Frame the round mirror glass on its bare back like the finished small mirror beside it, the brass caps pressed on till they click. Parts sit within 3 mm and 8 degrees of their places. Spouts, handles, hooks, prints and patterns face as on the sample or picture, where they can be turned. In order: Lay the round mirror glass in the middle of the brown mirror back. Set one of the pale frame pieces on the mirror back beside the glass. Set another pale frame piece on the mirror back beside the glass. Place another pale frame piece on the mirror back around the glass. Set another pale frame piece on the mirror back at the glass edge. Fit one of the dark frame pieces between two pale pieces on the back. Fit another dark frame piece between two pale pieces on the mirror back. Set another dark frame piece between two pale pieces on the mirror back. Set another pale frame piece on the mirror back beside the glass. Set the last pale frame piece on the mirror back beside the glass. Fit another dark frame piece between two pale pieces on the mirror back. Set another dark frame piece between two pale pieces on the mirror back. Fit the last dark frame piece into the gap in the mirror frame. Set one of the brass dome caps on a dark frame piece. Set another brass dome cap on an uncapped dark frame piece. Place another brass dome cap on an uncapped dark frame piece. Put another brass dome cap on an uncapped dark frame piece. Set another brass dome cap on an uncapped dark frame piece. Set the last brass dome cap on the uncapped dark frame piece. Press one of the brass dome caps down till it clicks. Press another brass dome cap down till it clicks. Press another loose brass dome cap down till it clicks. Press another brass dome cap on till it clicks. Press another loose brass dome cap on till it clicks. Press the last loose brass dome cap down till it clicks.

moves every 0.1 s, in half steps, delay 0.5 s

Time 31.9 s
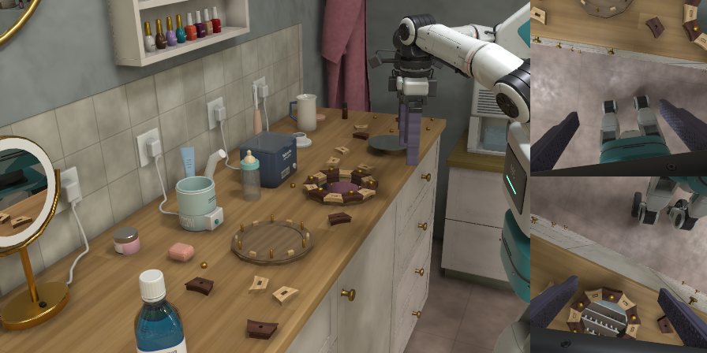C523 R589636619500600500480500402128e659578643 L574618540500600500520500598128e602566472

hold
R500494500 L500494500
R500480500e500482500 L500480500e500482500
R500464500e500464500 L500464500e500464500
R500454500e500456500 L500454500e500456500
R500454500e499456497 L500454500e501458503
R500458500e500458500 L500458500e500460500
R500470500e501462503 L500470500e499460497
Re501478503 Le499476497
R500498500 L500498500
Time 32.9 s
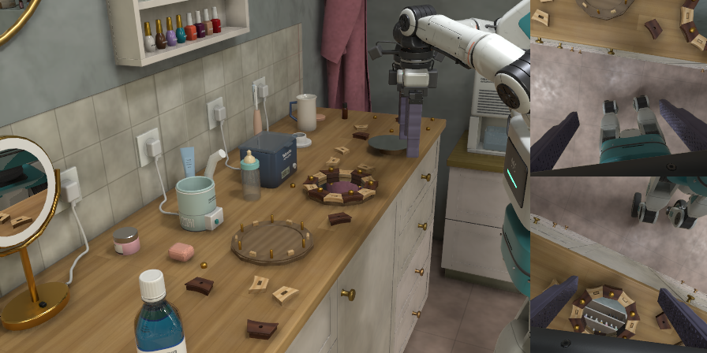C523 R589630619500600500480500402128e659575643 L574612540500600500520500598128e603562473

hold
hold
hold
R500500500500500500460 L477504495501504506460
R500500500500500500460 L449508491504508509460
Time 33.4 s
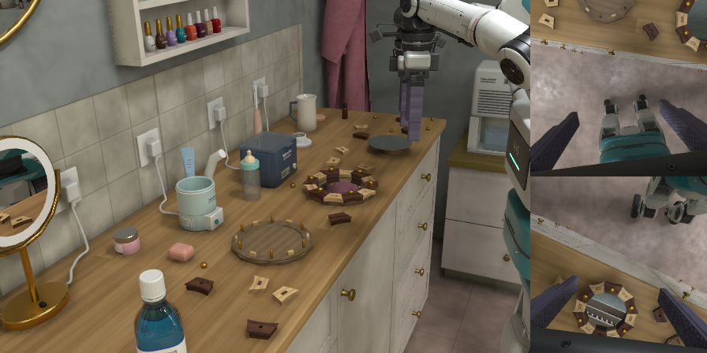C523 R589623618500600500480500402128e659564643 L574604540500600500520500598128e603552472

R500500500500500500460 L420512485506514513460
L400514479507518519500e476516475
R500500500500500500460 L391516478508520521500e477516473
R500500500500500500460 L388516479508520524460e475518472
R500500500500500500460 L390516480508518524460e472522473
R500500500500500500460 L396516481508518521460e473524476
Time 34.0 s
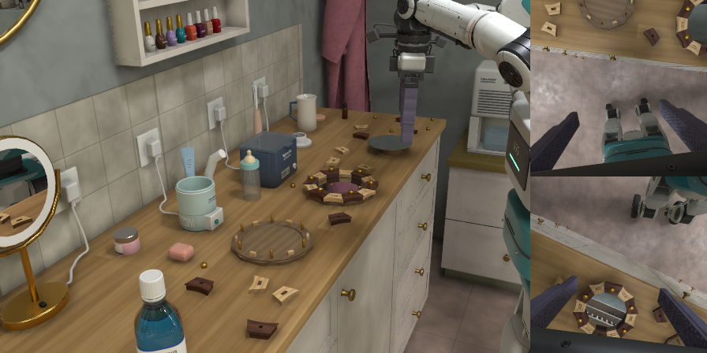C523 R589622619500600500480500402128e659565643 L569605539497600501523500597128e601553471

R500500500500500500476 L419512486505514518460
L445506489504510512460
L473502495503504507460
L491500499501500503467
hold
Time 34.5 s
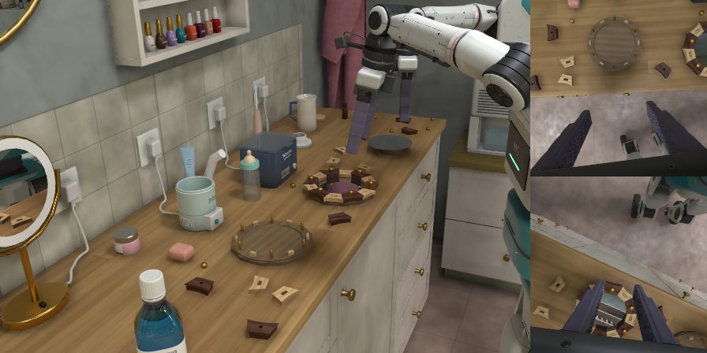C523 R589622619500600500480500402038e659565643 L540609534479597511540499591088e593559464

hold
hold
hold
R499498502
R500496507502502501500
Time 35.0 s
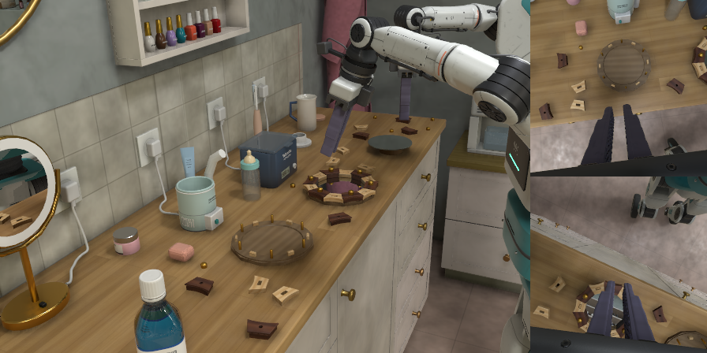C523 R589622618500600500480500402014e659565643 L527611531471595516548500588014e590563461

R503490521502504504500
R505484536505506508500e527500503
R508478550508510510500e535498501
R514472563510512511500e543502503
R519468574510516514500e552506504
R526466583512518515500e557510503
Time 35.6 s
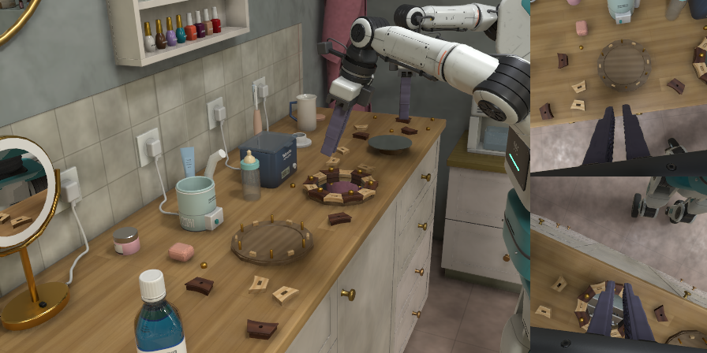C523 R589622620499600501479500402014e659565643 L527611531471595515548500588014e590562461

R535464591512518515500e561516505
R543466593511520516500e564522507
R549470595509520515500e565526506
R554476594510520514500e561530505
R558482591509520513500e558536506
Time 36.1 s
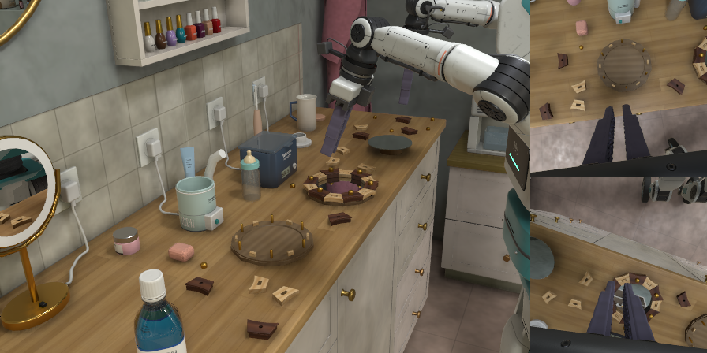C523 R592615636489599509467504406014e670566644 L527611531471595516548500588014e590562461

R559488587507520511500e554540508
R558496580505520510500e547542508
R554504572504518509500e542544508
R549510564502514508500
R544512554503512507500
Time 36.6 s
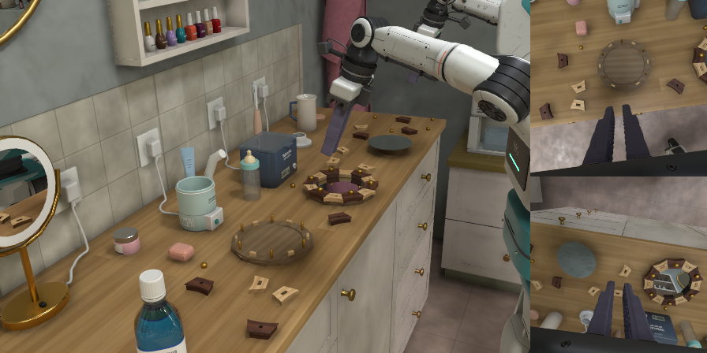C523 R605607662477595520450506414014e687573646 L527611531471595516548500588014e590562461

R538514545502512504500e522536507
R530514538501510503500e515532507
R523514531501506503500e510528506
R518512523502504501500e507520504
R512508515500504500500e505514503
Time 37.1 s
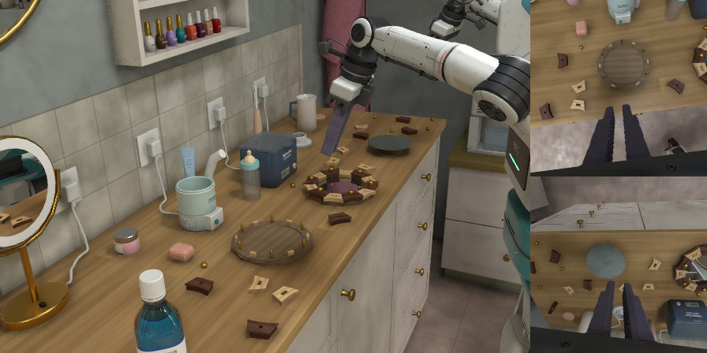C523 R621607683470592527436502423014e701587649 L527611531471595516548500588014e590562461

R506504509e501508503
hold
hold
R500500500
hold
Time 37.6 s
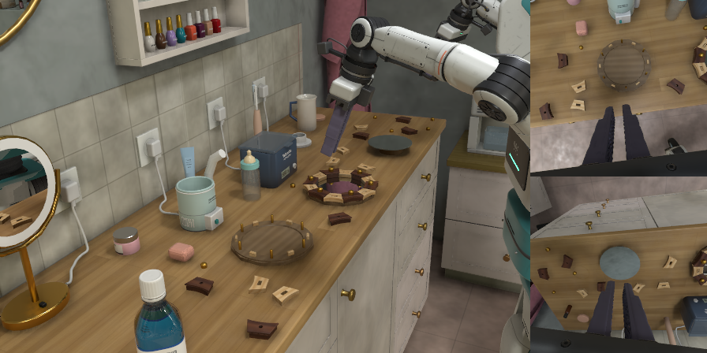C523 R626611690469591529432500427014e704594651 L527611531471595516548500588014e590562461

hold
B500500494
B500500483
B500500469
R503500502 B500500457
L501500503 B500500446
R503500499 L501500503 B500500438
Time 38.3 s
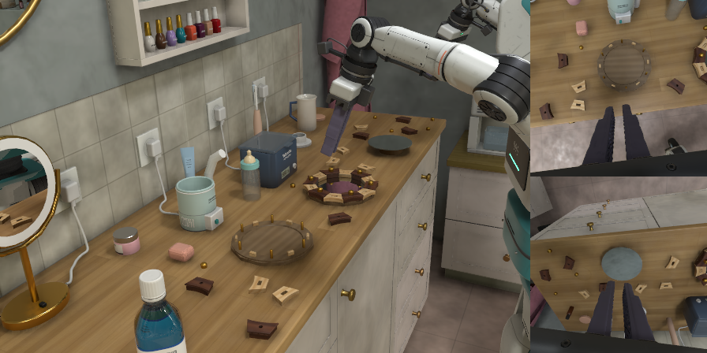C523 R627611691470591529431500427014e704595651 L527611531471595516548500588014e590562461

R503500499 B500500431
B500500427
L502498501 B500500425
L502500501500502500500 B500500426
L500500500 B500500429
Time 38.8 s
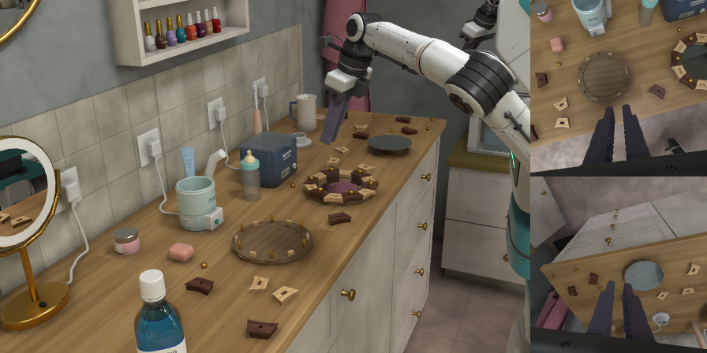C523 R653611695474591533421500439014e720595645 L529611553474595520560500580014e582562472

B500500435
B500500443
B500500452
L498500499 B500500463
R497500501 B500500476
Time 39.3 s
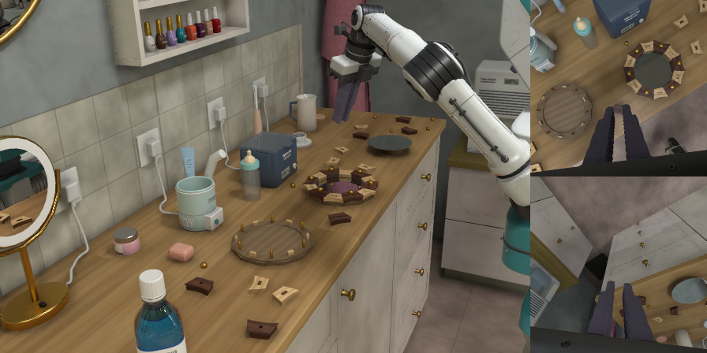C523 R700611692484591539407500463014e750595626 L542611590481595526581500559014e570562497

B500500489
R494500501 L498500496500498500500 B506500498
B518500501
B533500501
R496504507500500500500 B546500500
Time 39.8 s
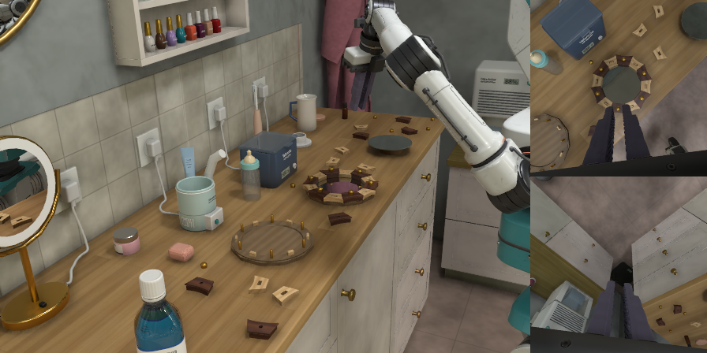C523 R731611683492591541402500481014e769595607 L556611612486595529590500543014e566563518

B554500500
R499500502 B557500500
B557500500
L500500500 B552500500
B542500500
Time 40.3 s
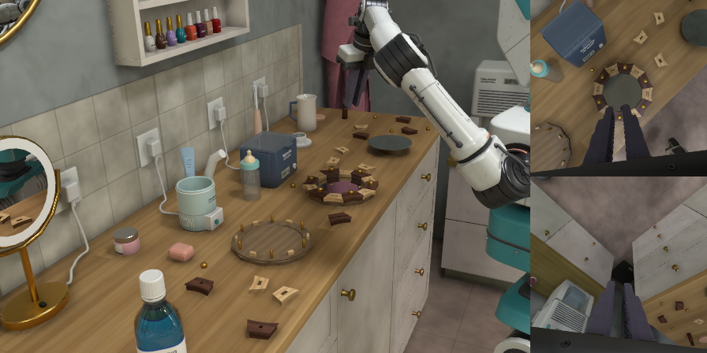C523 R725611690492591541402500482014e765595610 L550611619485594529590500543014e561562524

B529500501
B515500501
B503500504
B498500513
B499500526
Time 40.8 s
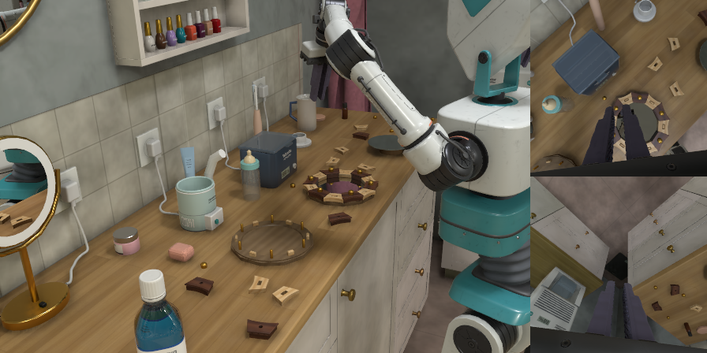C523 R703611714492591541402500482014e742595636 L527612644486595529590500543014e538562550

B500500539
R493500503 L494502501 B501500551
L497500498 B501500561
R498500499 B500500567
L499500497 B500500572
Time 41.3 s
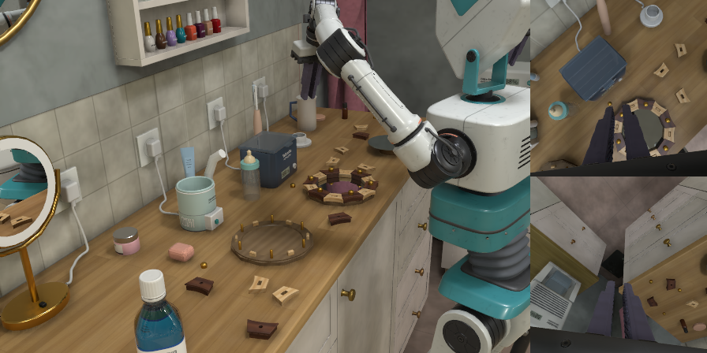C523 R697611718491591541402500479014e738595640 L524611642485595529589500546014e536562551

B500500574
B500500574
B500500571
B500500565
B500500558
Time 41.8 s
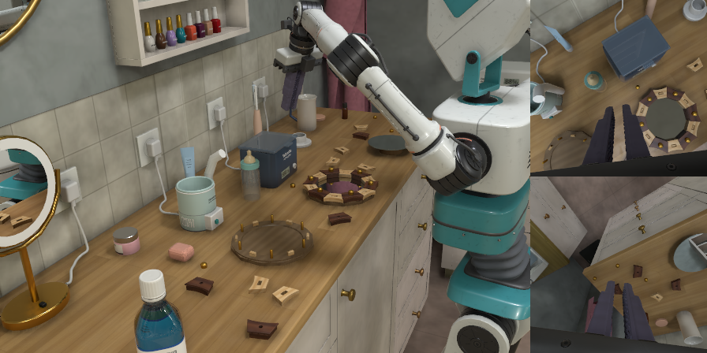C523 R660611727482591538409500458014e720595659 L508611616479595525577500564014e539562531

B500500548
L501500503 B500500537
R502500501 B500500524
B500500511
R503500502 L501500503
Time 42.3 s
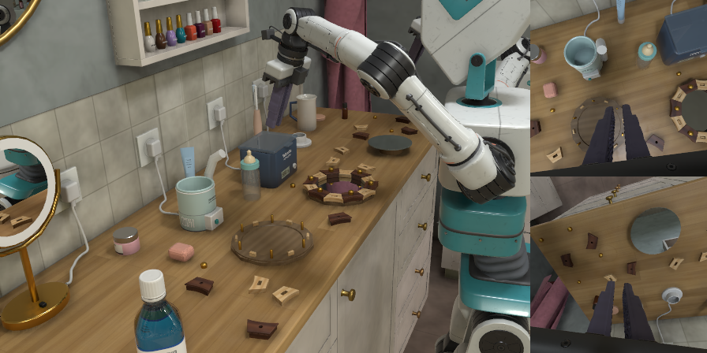C523 R615611728473591532423500436014e690595679 L497611580473595519557500582014e551562505

hold
hold
hold
R504506500495502504505 L502514482
R509512501489502510500 L506528464
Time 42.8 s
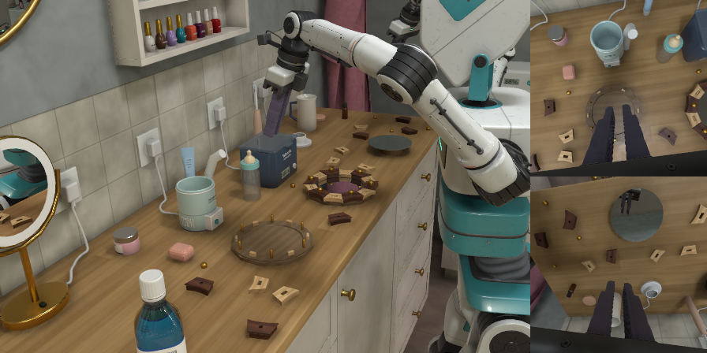C523 R598611725470591529430500428014e675595684 L496611566472595516549500587014e558562496

R513520501482504517500 L509544442
R518528502477506521500 L512556425
R519534500474506522500 L515562417e504534408
R520538498474506522500 L513564416
R522542495473506521500 L513566416
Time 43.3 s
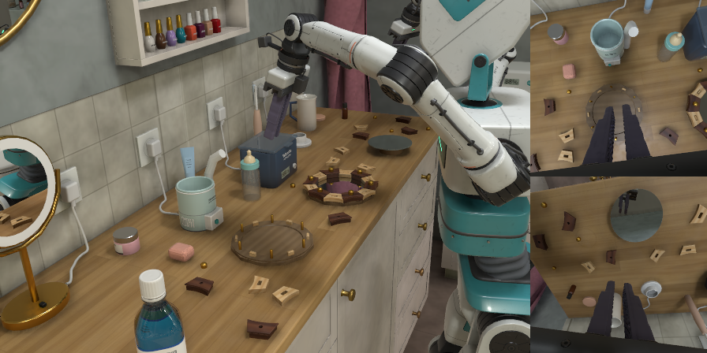C523 R599612726467591526430494429014e677597684 L497614563472595515549500587014e558563492

R523546491473504521500 L513564416e512552418
R523556486473504521500 L513562416e514562419
R525564483473504521500 L513564416
R527568479473504521500 L512564418
R526568481473504521500 L511560422e525568438
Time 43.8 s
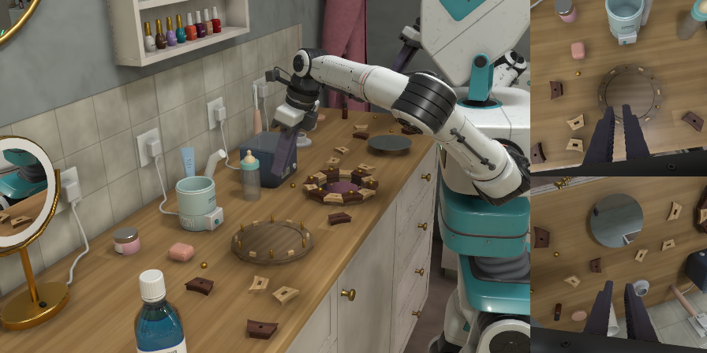C523 R605622725449586507430464438019e686607680 L500631541471594516549500587014e561572468

R526564486471504520500 L510546440
R526562488471504520500e512558481 L507532459
R530568493473504521500e505574482 L503516481
R534574495473502521500e500570481 L502504494
R532570499473502521500e493560489
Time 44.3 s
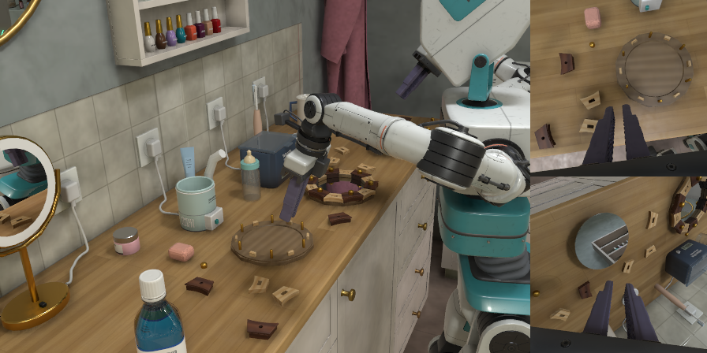C523 R611637721434574490438438452019e694617673 L503647521471594516549500587014e566585450

R529562502475504517500e480574494
R522546502481502514500e474570500
R514532504487502509500e476550501
R508516503493500503500e486522503
Re494506501
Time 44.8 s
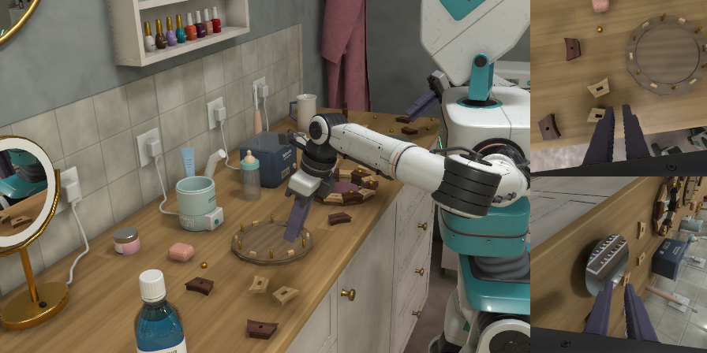C523 R619656719420554474452416474019e697634667 L505652513471595516549500587014e570594443

hold
hold
R497518498e493518496
R492538497e481540493
R488544497500502500500e478546491
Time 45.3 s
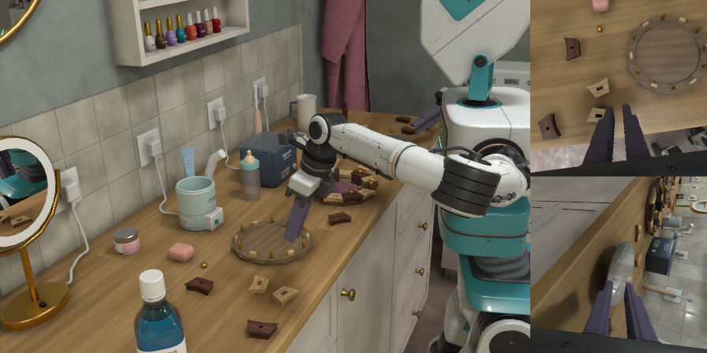C523 R623665719415542469461409486019e692649667 L505653513472595516549500587014e569594443

R484538495e480538490
R479522492e488526493
R473508490
R473500490
R475500491
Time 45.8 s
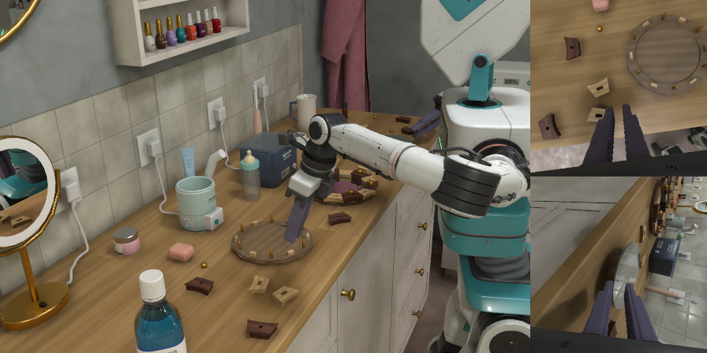C523 R622670719415542470460409486019e690654666 L505653513472595516549500587014e569594443

R484500495
hold
hold
hold
hold
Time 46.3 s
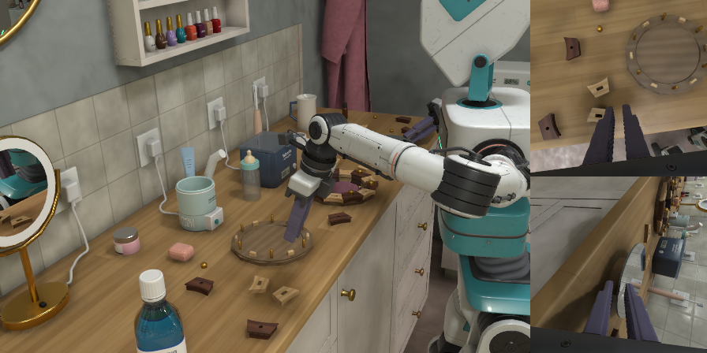C523 R615675716414542470460409486019e687660664 L505653513472595516549500587014e569594443

R500500500500500500481
hold
hold
hold
hold
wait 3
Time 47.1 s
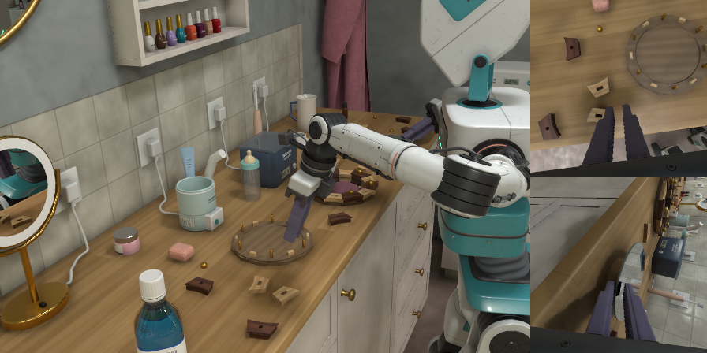C523 R614674716414542470460409486011e687661664 L505653513472595516549500587014e569594443

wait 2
R500500500500500500500
R500490500498500506500
R497476501493500515500
R494462498491500522500
R490446494494500517500
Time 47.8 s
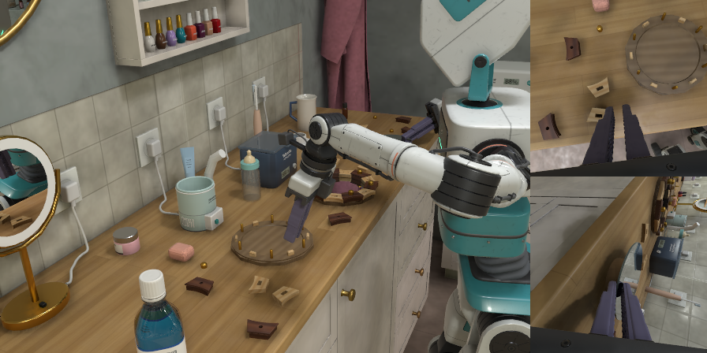C523 R614674716414541470462409486009e687661664 L505653513472595516549500587014e569594443

R483430482498498503500
R469424464503494492500e506484509
R454438442502490485500
R444450431502488482500
R441452429503486483500
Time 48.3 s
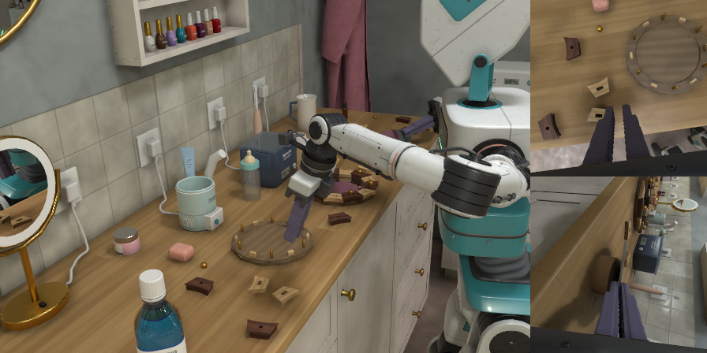C523 R613665716409526468476403492002e685663664 L505653513472595515549500587014e569594443

R441452429503486483500
R441454429502488482500e489466536
R442454428502488482500e480466542
R442454428502486482500e473458549
R443456426502486482500e466450554
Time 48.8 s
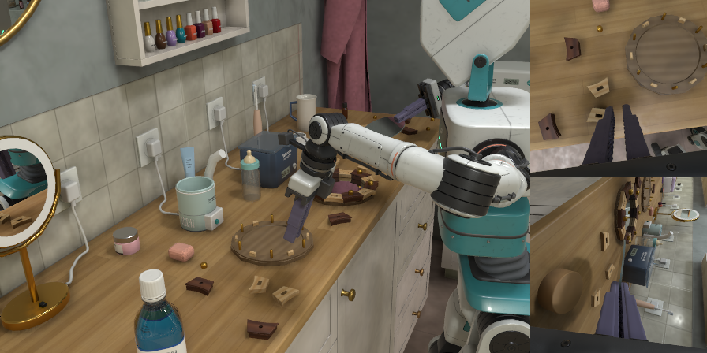C523 R602650702415537462465407487002e687658666 L505653513472595515549500587014e569594443

R444456424501486484500e459448554
R446456421494482487500
R446456416486480491500
R448458415483478494500
R449458413483478494500
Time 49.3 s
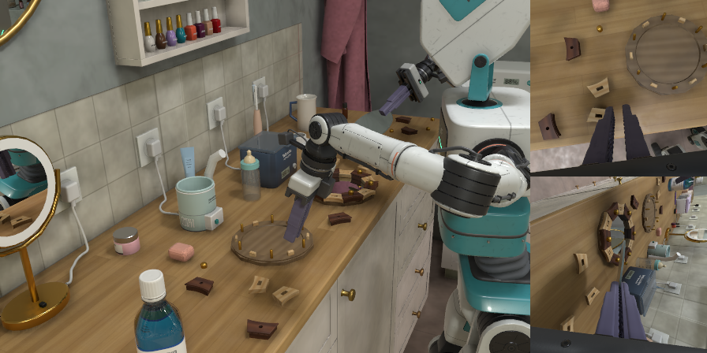C523 R584636680431555453449417478002e681645680 L505652513472595515549500587014e569594443

R449460413483478494500
R447466412482478495500
R445476411482480495500
R445484411483480494500
R442494411489486498500
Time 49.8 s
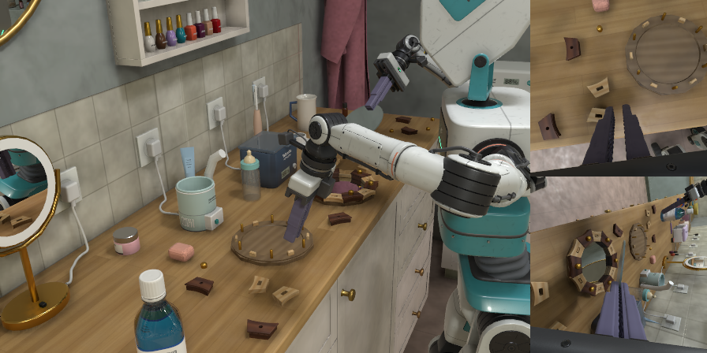C523 R570625657448556435445420476002e666630693 L505653513472595515549500587014e569594443

R438506415501498506500
R438518418509506508500
R439526421512508510500e446464499
R438532423511508509500
R437532424510508511500
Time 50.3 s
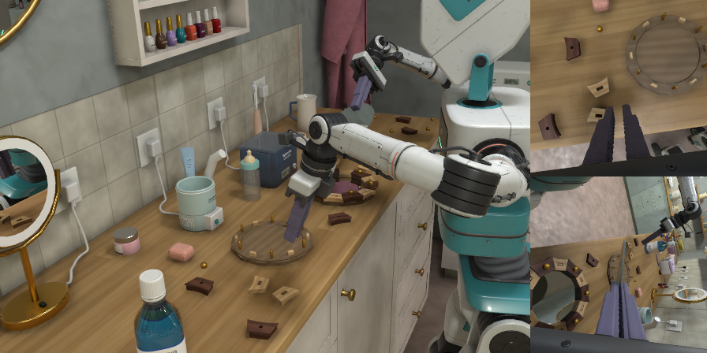C523 R556619635464548420444420477002e651619698 L505653513472595515549500587014e569594443

R437534424511508509500
R438534423511508509500
R436534422510508511500e416448468
R437534424508506510500e414442457
R437532424511506509500
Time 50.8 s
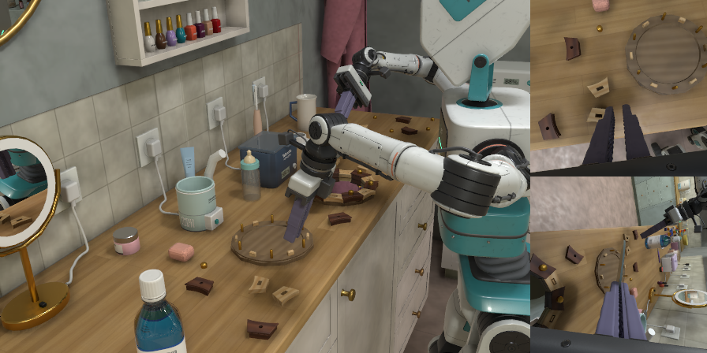C523 R539626612457552426448419473002e634608699 L505653513472595515549500587014e569594443

R437534424511508509500
R435532423511508509500
R436532426511508509500
R437534427511506509500
R441534429508506510500
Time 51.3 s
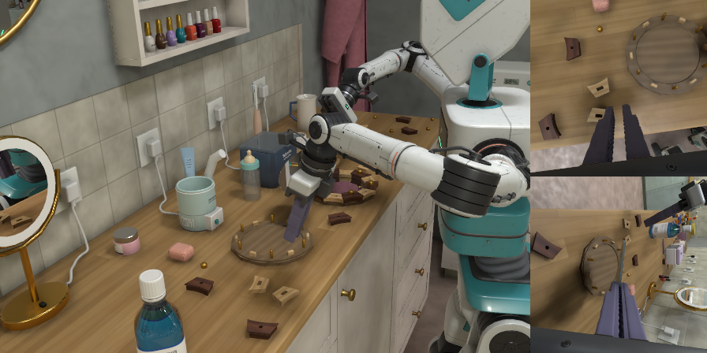C523 R522636590449555434452418468002e611595691 L505652513472595515549500587014e569594443

R453536447506506509500
R474536477
R490526496
R496510502
hold
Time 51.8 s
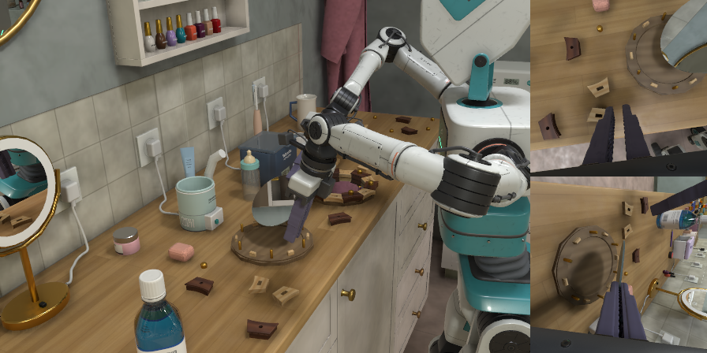C523 R506646569442558443456419462002e587581668 L505653513472595515549500587014e569594443

hold
hold
hold
hold
R499498502
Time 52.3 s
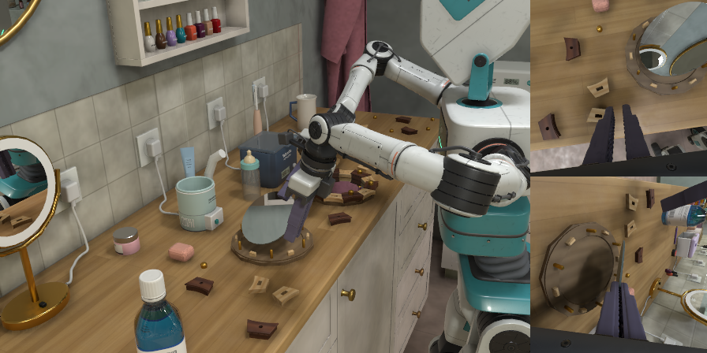C523 R501653564439558445457418462002e577589662 L505652513472595515549500587014e569594443

hold
R499500502
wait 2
R501514498
R499528497
R499528497
R500520500
R500510500499498502500
R500502500
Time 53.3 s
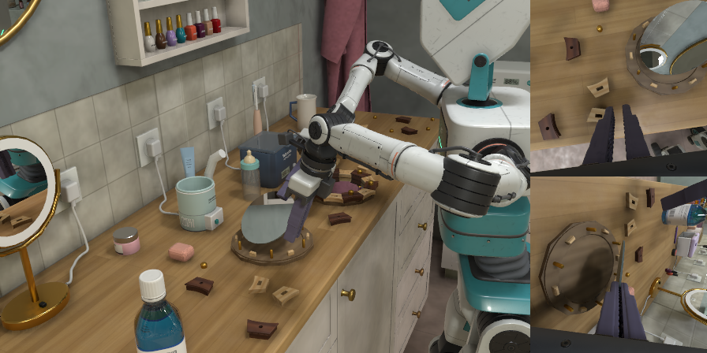C523 R501653564439558446457418462002e577589662 L505653513472595516549500587014e569594443

hold
hold
R500500500500500500540
R500500500500500500540
R500498500500500500540
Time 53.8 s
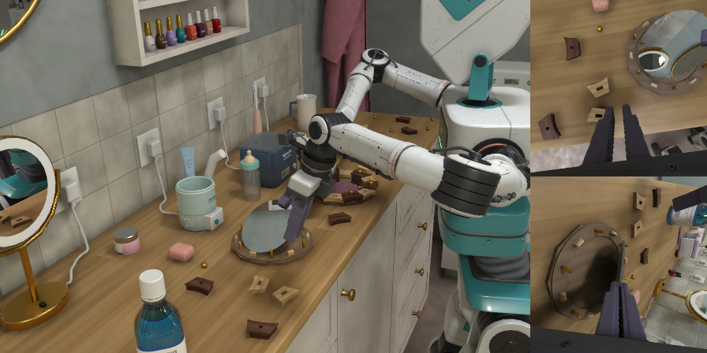C523 R501659564439557445458418462002e575595663 L505653513472595516549500587014e569594443

R500498500500500500540
R500500500500500500519
hold
R502502501e500494496
R503508499504500493500e501474484
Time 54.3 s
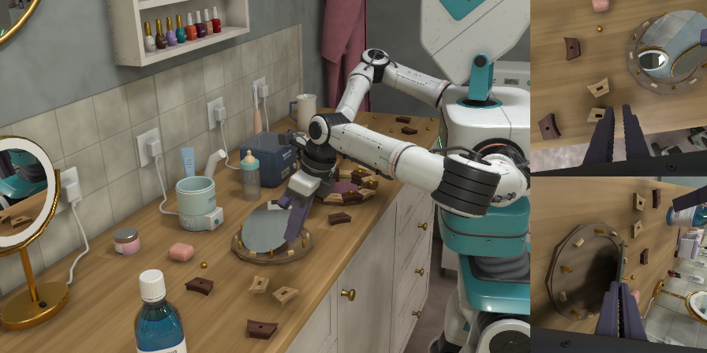C523 R501659564439557445458418461014e575595663 L505653513472595516549500587014e569594443

R503516499510500488500e498456466
R503522502515500484500e497442448
R503526507519500481500e497450446
R501522506516500482500e494476461
R503520502514502485500e491498477
